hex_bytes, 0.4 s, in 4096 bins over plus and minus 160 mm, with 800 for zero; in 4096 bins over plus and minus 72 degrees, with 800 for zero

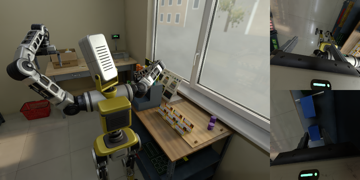R 7 731 1336, -9 98 20, 92 1 38, 44. L -533 290 858, 0 100 0, 91 0 42, 110. Base. Camera 874, 0 48 88, 100 0 0

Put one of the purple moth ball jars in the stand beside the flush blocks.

88D7FC5938008008005D5800800800800800800000800800800
